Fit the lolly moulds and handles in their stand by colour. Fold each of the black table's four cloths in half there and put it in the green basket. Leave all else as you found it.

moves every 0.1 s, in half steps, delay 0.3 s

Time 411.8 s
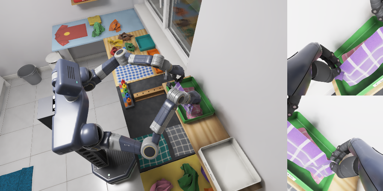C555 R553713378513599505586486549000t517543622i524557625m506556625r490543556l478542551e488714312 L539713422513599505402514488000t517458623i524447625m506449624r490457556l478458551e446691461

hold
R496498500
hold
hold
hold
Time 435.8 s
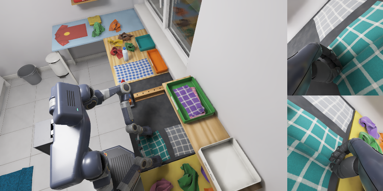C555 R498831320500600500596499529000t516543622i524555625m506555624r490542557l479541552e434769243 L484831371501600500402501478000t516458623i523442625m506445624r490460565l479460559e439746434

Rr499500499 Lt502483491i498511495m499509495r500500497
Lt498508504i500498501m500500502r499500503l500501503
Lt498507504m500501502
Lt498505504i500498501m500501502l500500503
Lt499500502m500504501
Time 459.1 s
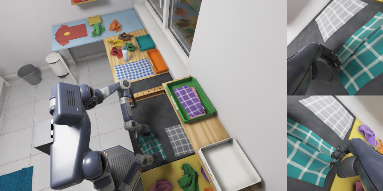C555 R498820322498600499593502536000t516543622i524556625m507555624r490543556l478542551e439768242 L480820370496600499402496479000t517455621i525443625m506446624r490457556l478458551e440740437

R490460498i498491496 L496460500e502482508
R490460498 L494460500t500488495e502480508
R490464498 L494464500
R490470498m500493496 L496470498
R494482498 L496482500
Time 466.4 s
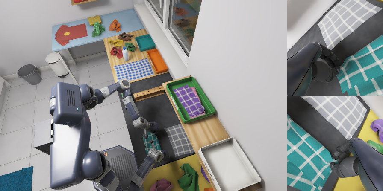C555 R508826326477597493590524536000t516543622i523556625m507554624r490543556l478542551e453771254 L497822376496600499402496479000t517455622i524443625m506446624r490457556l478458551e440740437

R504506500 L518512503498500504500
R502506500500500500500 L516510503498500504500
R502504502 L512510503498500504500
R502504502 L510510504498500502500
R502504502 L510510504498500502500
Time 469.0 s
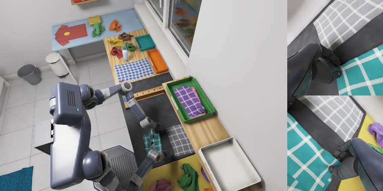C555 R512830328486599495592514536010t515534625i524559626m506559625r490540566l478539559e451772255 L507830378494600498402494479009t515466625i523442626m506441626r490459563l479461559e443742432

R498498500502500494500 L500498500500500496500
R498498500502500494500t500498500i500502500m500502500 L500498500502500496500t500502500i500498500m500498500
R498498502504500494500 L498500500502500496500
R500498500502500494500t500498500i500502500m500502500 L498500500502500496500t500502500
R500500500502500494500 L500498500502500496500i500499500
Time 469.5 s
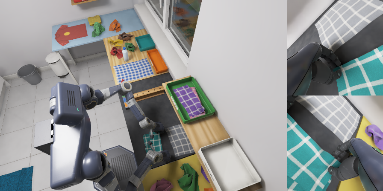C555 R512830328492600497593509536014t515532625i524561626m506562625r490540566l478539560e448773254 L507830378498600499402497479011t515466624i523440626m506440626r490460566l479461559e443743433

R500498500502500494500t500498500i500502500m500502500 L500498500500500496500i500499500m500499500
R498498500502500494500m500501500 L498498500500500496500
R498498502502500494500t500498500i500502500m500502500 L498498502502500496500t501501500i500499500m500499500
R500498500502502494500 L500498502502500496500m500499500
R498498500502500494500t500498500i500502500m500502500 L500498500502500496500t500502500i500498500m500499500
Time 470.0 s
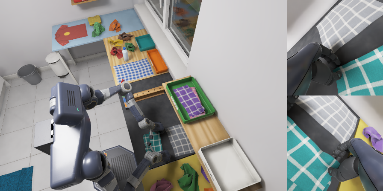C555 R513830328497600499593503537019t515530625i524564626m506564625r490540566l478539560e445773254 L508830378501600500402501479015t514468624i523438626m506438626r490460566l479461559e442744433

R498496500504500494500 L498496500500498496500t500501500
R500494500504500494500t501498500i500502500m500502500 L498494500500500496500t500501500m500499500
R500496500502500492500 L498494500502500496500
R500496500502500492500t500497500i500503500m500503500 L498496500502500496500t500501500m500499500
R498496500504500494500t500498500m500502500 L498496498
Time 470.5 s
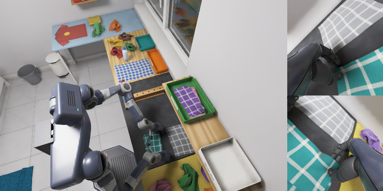C555 R513829328503600501593497536024t514527625i524566626m506566625r490540566l478539560e442774253 L508829378505600501402505478018t515470624i523436626m506437626r490460566l479461559e441745433

R498496500504500494500t500497500i500503500m500503500 L498496500500500498500t500501500i500499500m500499500
R498496502504500492500 L498494500500500496500t500501500
R500494500502500492500t500497500i500502500m500502500 Lt500501500i500499500m500499500
R500494500502500494500t500498500 L498496500502500496500
R498496500504500494500t500498500i500502500m500502500 L498496500t500501500i500499500m500499500e504496500
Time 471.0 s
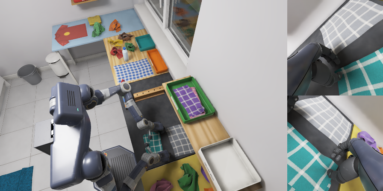C555 R514828328510599504593489536031t515524625i524570626m506570625r490540566l478539560e439774252 L508828378508600502403508479020t515471624i523436626m506436626r490460566l479461559e440746433

R498496500504500492500 L498494500500500496500
R500496500502500492500t500498500i500502500m500502500 L498494498500500496500t500501500i500499500m500499500
R500496500502500494500t500498500m500502500 L498496500
R498496500504500494500 L496494500502500498500t500501500i500499500m500499500
R494490498 L492490498
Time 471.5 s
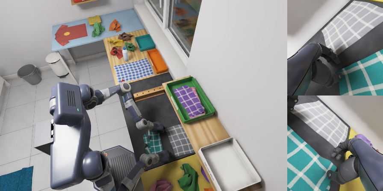C555 R514827329517598506592482536036t515521625i524572626m506573625r490540566l478539560e436775252 L508827378511599502403511479022t515472624i523434626m506434626r490460566l479461559e440746434

R488484499t500502500i500498500m500499500 L484486499500500498500t500501500i500499500m500499500
R480478495498500504500m500497500 L476480497
R474474495496500508500t500504500i500497500m500496500 L470478495500500502500
R476472495494500510500t501506499i500496499m500497499 L470478495500500504500
R480476495496500508500t500501500i500498500m500499500 L474482497498500504500e498486510
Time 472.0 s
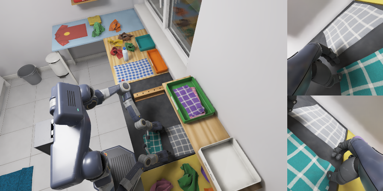C555 R512824328519598508591480535036t515521625i524572626m506573625r490540566l478539560e434774250 L505824378513599503403513479025t515473624i523433626m506433626r490460566l479461559e438745435

R488486497498500504500m500499500 L486490499
R494496498i500501500 L494496500
hold
hold
R492508500500498498500t500501500i500499500 L496506498502502496500t500499500i500501500m500501500
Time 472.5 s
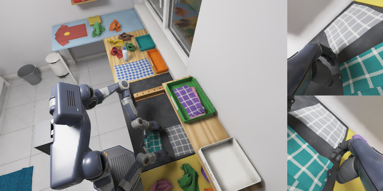C555 R508819327513599505592486536031t515524624i524570626m506570625r490540566l478539560e435773248 L500820377511599502403511479025t515473624i523433626m506433626r490460566l479461559e438743437

R484516499502494496500t500506499i500497499m500498499r500500499l500500499 L494516496502504492500
R478520499504494494500t500504500i500497500m500497500r500501500l501500500 L494520496502504490500t501494499i500504499m500504499
R478522499504494492500t500505499m500498500e493488482 L494518498502504490500t500498500i500503500m500503500
R478524501504494492500t501509498i499496499m500495499r500500498l500501498e507484480 L492520496502504490500t501494499i500504499m500504499
R480522501502494494500t500501500i500499500m500499500r500499500l500501500e511484481 L492520496502504490500t500501500i501500500m500501500
R486520501t500503500i500498500m500498500r500500499e509490490 L494520496502504492500i500499500m500499500
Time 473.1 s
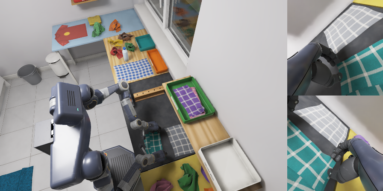C555 R506822327516598507591483538026t515527624i524568625m506568625r490540566l479539559e433771246 L500823377515599503403515481022t515472624i523434626m506434626r490460566l479461559e436746437

R494518498502498498500t499497501m500499501r500500501l500499501e510496496 L498518500t500502501
R496516500t500503500m500498500e510498498 L498516500m500499500
R496514500t501511497i499495499m500494498r500500498l500500498e512498499 L498512500
Rt500502500i500499500m500498500r500500501l501500500 L498506500
Rt500496501m500501501r500500501
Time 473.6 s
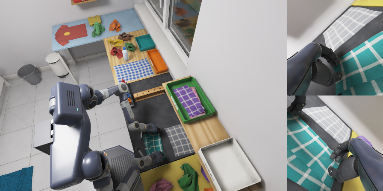C555 R502828327520597509588477542018t515531624i524565625m506565625r490540565l479540559e435768242 L499829376522597503404523484019t515470624i524436625m506436625r490460566l479461559e434750436

R500500500t499492502 Lt500501500
Rl500500501
Rt499496501
Rt499495501 L498502500t500502500
R496500498 L494502498
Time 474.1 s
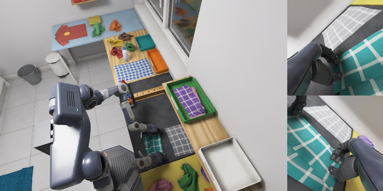C555 R502830327521597510588477542015t515533624i524563625m506563625r490540566l479539559e436768241 L499830376522597503404523485018t515469624i523436625m506436625r490460566l479461559e434751435

R494500496t500495501 L488502495
R494500494t500494501 L484502493
R494500492 L482502493t501504501
R494502494t499494501 L482502493
R494502494t499494501 L482500493t501505502
R492502494 L482500491e502500498
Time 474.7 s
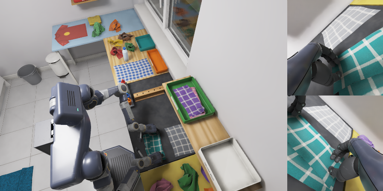C555 R502830327520597510588477542016t515532624i524563625m506564626r490540566l479539560e436768241 L497830375522597503404523485017t515468623i523436625m506436625r490460566l479461559e433752435

R492502494e512490493 L482502493t500506502
R494502494e518488491 L482502493
R494502494t499494502e514490493 L482502491t500507501
R494502494t498494502 L482502491
R492502494 L482502491t501508501
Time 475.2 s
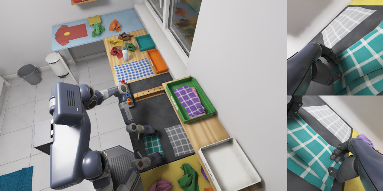C555 R500830326521597510588477542018t516531624i524563625m506564626r490540566l479539560e436766239 L493830374523597503404523484017t515468624i523436625m506436625r490460566l479461559e432752435

R492502492t498493501 L482502493
R494504492 L482502493
R494504494 L482504491
R494504494t498492501 L484504491
R494502494 L488502495
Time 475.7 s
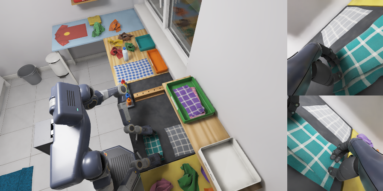C555 R499830325521597510588477542017t515531625i524563625m506564626r490540566l479539560e437764238 L489830372523597503404523485018t515470624i523436625m506436625r490460566l479461559e431754435

hold
Lt501507501
hold
Lt500507502
hold
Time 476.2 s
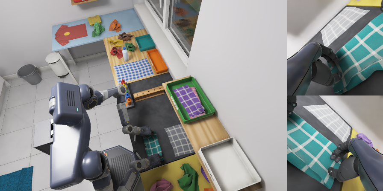C555 R498830324521597510588477542018t515530624i524563625m506564626r490540566l479539560e437764237 L487830371523597503404523485019t515470624i523436625m506436625r490460566l479461559e430755434

L494504498
L492504496
L488504497
L484504495
R498502496 L484504495
L488502495t501508501
R498498496 L490498496t501509501
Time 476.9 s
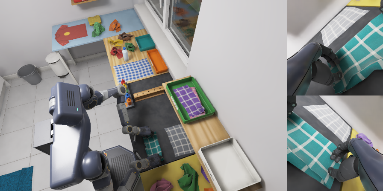C555 R498830324521597510588477542019t515530624i524563625m506564626r490540566l479539560e437764237 L486830370523597504404523485018t515469625i523436625m506436625r490460566l479461559e430755434

R498488498 L494488498
R500480500t499494500i500501500m500501500 L500480500t501507500i500499500m500499500
R506472504500500502500t500500499 L508472504500500502500t500501499e510484507
R512470505498500504500t501501499i500504500m500504500 L514472505500498504500i500496500m500495500e514480507
R522478509496502508500i500505500m500504499 L524478509498498508500t499498499i500496500e516478507
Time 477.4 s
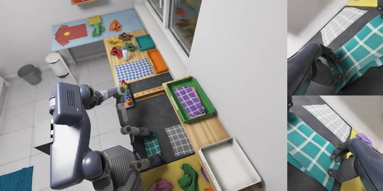C555 R498829323521597510588477542024t514525625i524563625m506564626r490540566l479539560e437763236 L484829369522597503404522485024t516475625i523436625m506436625r490460566l479461559e430755435

R531486513494504510500t501499500i500505501m500505500 L535484512497498512500t499501500i500495500m500495500
R535488514493504512500t501496500i500506500m500506500 L541488514497500514500t499503500i500494500m500495500
R533488514493502512500t501497500i500504500m500504500 L539490512499500514500m500496500
R529490513495502512500t500494500i500506500m500506500 L535490510499498512500t500505500i500494500m500494500
R524492509496502510500 L528490509496498510500t500504500
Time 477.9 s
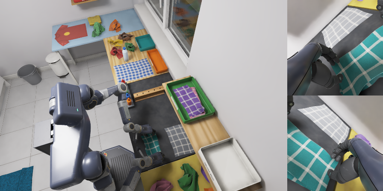C555 R503823325515599507590484541029t514524624i524568625m506568625r490540566l479539560e445762237 L489823371516599503403516483030t515476624i523431625m506431625r490460566l479461559e433750437

R512494505498502506500 L516494505498500506500
hold
R498498500
hold
R500500500t500502500i500499500 L498500502t500498500
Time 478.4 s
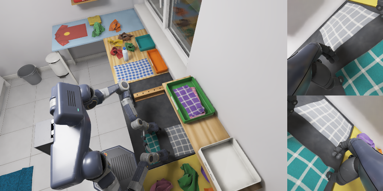C555 R510821328504600502592495539043t515518624i524576626m506576625r490540566l479539560e457760242 L498821374505600501402505482043t515482624i524424625m506424625r490460566l479461559e437745437

R506508498498502502500t501507499i500497499m500497499r500500499l500500499 L504506506500496502500t501492499i500503500m500503500e506494498
R512514495498506504500t500504500i500496500m500497500r499500500l500500499 L511514511498494506500t500496500
R514518495498506504500t500505500i500498500m500498500r500500499 L511518511498494506500t500496500i500502500m500502500
R510520496498506504500t500509498i500495499m500496499r500500498l500501498 L508520510498494504500t500491498i500505499m500504499r500500498l500499498
R506520498t500502500i500499500m500499500r500500501l500500501 L504520506t500499500i500501500m500501500r500500501l500499500
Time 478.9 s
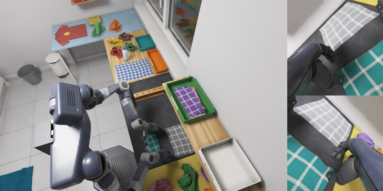C555 R511821328504600502592496539040t515520624i524575625m506576625r490540566l479539560e457760243 L498821374505600501402505481041t515480624i523424625m506424625r490460566l479461559e438745436

R502518500t500497500m500499500r500500501 L502518504500498500500t501492498i500505499m500505499r500500499l500499499
R500518500500500500500m500500501l500500501 L498518502t500506501i500500501m500500501r500500501l500500501
R498518500 L498516500
R498516500 L498516500
R498514500 L498516500
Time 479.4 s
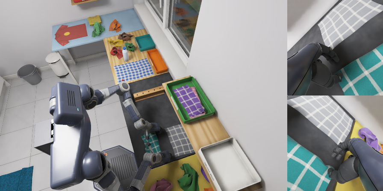C555 R514827327501600501594499535031t515526624i524571625m506572625r490540566l478539559e458762245 L500827376501600500403501477029t515473623i523429625m506429625r490460565l478461559e438747435

R498510500 L498510500
Ll501500501
hold
Rt501500501
Rt501502501i500498500m500498500 Lt500499501i500502500m500502500
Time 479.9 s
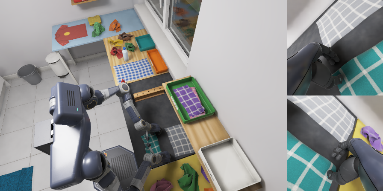C555 R514831327501600501594499535034t514522624i524571625m506571625r490540566l478539559e457763246 L500831377501600500403501477033t515477624i524429626m506429626r490460566l478461559e437749434

R496502498t501504500 L496504500500500500500t500496500i500504499m500503499l500500499
R494504496498500500500t501503500i500497500m500497500 L494504500500500502500t500498501i500504500m500504500l500501500e506496500
R494504496t501504499 L494504500t501497499i500503499m500502499l500500499
R494502498500500502500t501509498i500496499m500496498r500500498l501500498 L494504498t501492498i500505499m500504499r500500498l500500498
R494502498t500503500i500495500m500496500r500501500l501500500 L492504498t500499500i500501500m500501500r500500501l500499500
R494502498m500496500r500500501 L492502498500500500500t501495500i500502500m500502500r500500499l500500499
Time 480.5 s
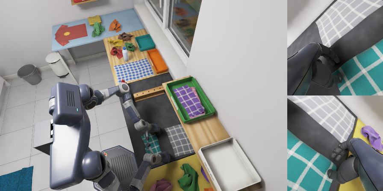C555 R513831326500600500594500535029t515525624i524569625m506569625r490540566l478539559e457763246 L500831376500600500403500477028t515475624i524432625m506431625r490460566l479461559e438748434

R494502498498500500500t500500501i500497500m500497501r500500501 L492502500500500502500t500501501i500501501m500501501r500500501l500500501
R492502498t500501501i500495500m500496500 L492502498t500498501i500504501m500504501
R492502498t500501501m500495500 L492502498t500498501i500504500m500504500r500500501
R492502496500500502500t500501501i500496500m500495500 L492502498i500505500m500505500
Rt500502501e506494500 L492504500500500502500t500497501m500505500
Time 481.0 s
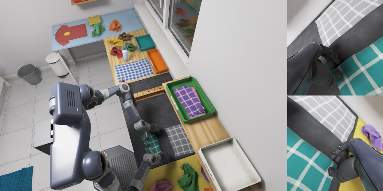C555 R512831326499600500594501535018t515531623i524564625m506564625r490540566l479539559e457763246 L498831376499600500403499477020t515470624i524436625m506434625r490460565l478461558e438748434

Rt500501500i500498499m500498499 L494504500t501498499i500503499m500502499
R496502498498500502500t501508497i499493498m500494497r500500498l500500499 L496504500500500502500t501490497i499507498m500506498r500500498l501500498
Rt501516494i498489497m499491496r500500497l500500497 L496504500t502483494i498511497m499509496r500500497
R496502500t502517493i498488496m499491496 L496502500500500502500t502483494i498510497l501500497
R496502500500500502500t502514495r500500497 Lr500500497
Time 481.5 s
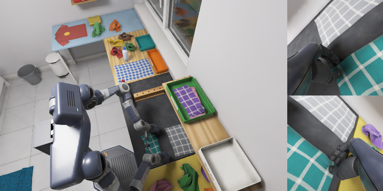C555 R511831326498600499594502535010t515535624i524560626m506559625r490540566l479539559e457762245 L497831376498600500403498477008t515464624i524441625m506441625r490460566l478461559e437748434

Rm500495498r500500497l501501498 L496502500498500502500t502486495m500506497r500500497l501500498
R496500498498500502500l501501498 Li499508497l500500498
Rr500500497l501501498 L494502500500500502500m500507497r500500497l500500498
Rt501510496i498492497l500500498 Ll500500498
R496502498500500502500m500494498r500501497l500500498 Lr500499497l500499498
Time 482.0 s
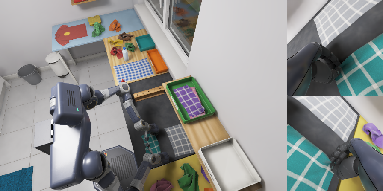C555 R510831325496600499594504535000t516542621i524556624m506554623r490540562l479540556e457762245 L497831376496600499403496477000t515459622i523446625m506445624r490460562l479461556e437748434

Rl500500498 Lt501486494i498509497l500499498
Ri498491497r500501498 Lr500499498
Rt501511496l500501498 Lr499499498l500499499
Rr499501499 L494502500m500507497l500499499
Rm499494497r499501499 Lr499499499
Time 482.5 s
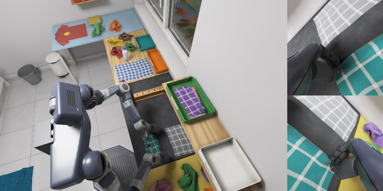C555 R510831325495600498594505535000t516542621i524556625m507554624r490541558l479540552e458762245 L497831376496600499403496477000t516459623i523445625m506445624r490459558l479460552e438748434

R496500500 Lr500498499l500499499
R496494498t501512496i498490497m499493497r500501499 L494494500t501485494
R496484498 L492486498i499510496
R496474500r500501499 L494476498m499508497
R494468500500500498500t501513495i498490496m500493497 L492468500
R492462502m500492497 L490462500500502498500e501480514
R490456502502498496500 L488456501500502496500t501484494e501476516
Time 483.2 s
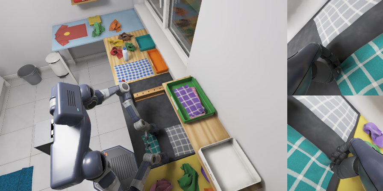C555 R510830325495600498594505535000t516543622i523555625m506554624r490542556l478541551e458761245 L496830375495600499403495477000t516459623i523446625m506445624r490457556l478458551e437748435

R488452505 L486450503502502496500e499476518
R488448505502498496500i498489496 L486446503502502496500e497478518
R492440508502498496500 L488442505e497474518
R494434508500498496500t501514494 L490436508500500496500e495470520
R494434510500498496500 L493434510502500496500e497468520
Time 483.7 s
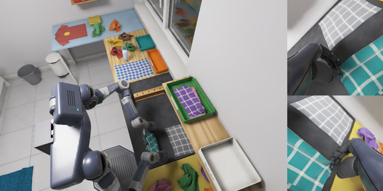C555 R508819326497600499593503536000t516542622i523555625m507553624r490543556l478541551e458759242 L494819376498600499402498478000t516458623i524446625m506447624r490457556l478458551e437743439

R494434510 L494434510502500496500e499468516
R495432512502498498500 L494432508e497466518
R496434510502498496500 L492434508500500498500e497466516
R496446508 L494446508502500498500e497472514
R496460506500500498500 L496460506502500498500e498480508
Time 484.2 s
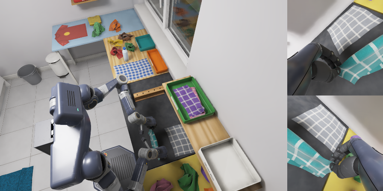C555 R507802328501600500593499537000t516542623i524555625m507553625r490543556l478541551e462756241 L492802378502600500402502479000t516458623i524446625m506447624r490457556l478458551e436735444

R496478504 L496478502e500488504
hold
L498498500
hold
hold
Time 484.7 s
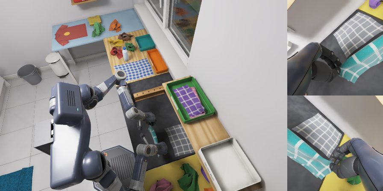C555 R506789330503600501593497538000t516542623i524555625m507553625r490543556l478541551e467753243 L491789380503600501402503479000t516458623i524446625m506447624r490457556l478458551e435728447

hold
hold
hold
hold
R498498500
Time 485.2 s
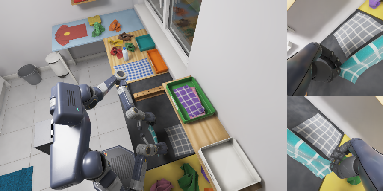C555 R506789330503600501593497538000t516542623i524555625m507553625r490543556l478541551e467753243 L491789380503600501402503479000t516458623i524446625m506447624r490457556l478458551e435728447

hold
hold
hold
hold
hold
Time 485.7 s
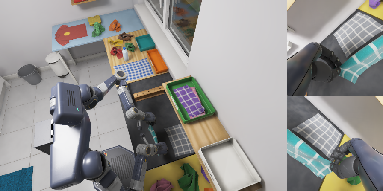C555 R506789330503600501593497538000t516542623i524555625m507553625r490543556l478541551e467753243 L491789380503600501402503479000t516458623i524446625m506447624r490457556l478458551e435728447

hold
hold
hold
hold
hold
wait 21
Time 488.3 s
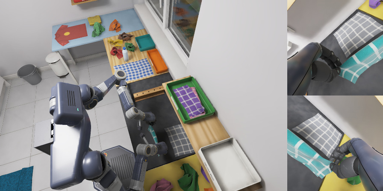C555 R506789330503600501593497538000t516542623i524555625m507553625r490543556l478541551e467753243 L491789380503600501402503479000t516458623i524446625m506447624r490457556l478458551e435728447

hold
hold
hold
hold
hold
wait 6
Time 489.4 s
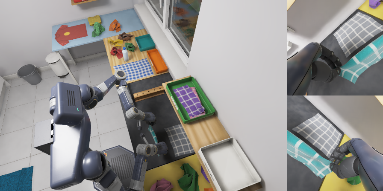C555 R506789330503600501593497538000t516542623i524555625m507553625r490543556l478541551e467753243 L491789380503600501402503479000t516458623i524446625m506447624r490457556l478458551e435728447

hold
hold
hold
hold
hold
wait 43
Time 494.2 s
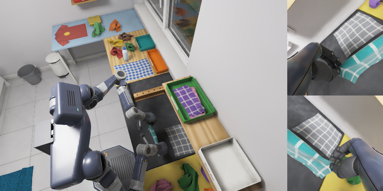C555 R506789330503600501593497538000t516542623i524555625m507553625r490543556l478541551e467753243 L491789380503600501402503479000t516458623i524446625m506447624r490457556l478458551e435728447

hold
hold
R500480508500500498500 L500480508500500498500
R503458516502500496500 L503458516500500496500
R503438524502500496500e541478524 L505438524502500496500
R505426528502500496500e554468531 L505426530502500496500
